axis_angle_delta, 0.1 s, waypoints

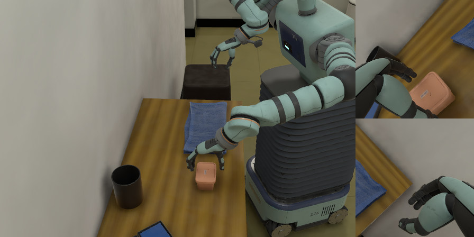R 440 28 133, 21 6 -98, 96 -22 19, 27, tips 13 19 104, 18 59 106, 3 59 105. L 638 451 64, 0 0 -100, -93 36 0, 72, tips 13 3 105, 18 -81 105, 4 -82 105. Camera 893 1205 838, -18 -78 -60, -96 26 -4

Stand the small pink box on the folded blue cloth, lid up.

right position: 0.0 0.0 0.0; rotation: -0.22 0.96 -0.16 0.3; gripper: 2.8; thumb: 0.0 0.0 0.0; index: 0.0 0.0 0.0; middle: 0.0 0.0 0.0
left position: 0.3 -0.1 -2.5; rotation: -0.10 -0.77 -0.64 0.2; gripper: 7.2; thumb: 0.0 0.1 0.0; middle: 0.0 0.0 0.0
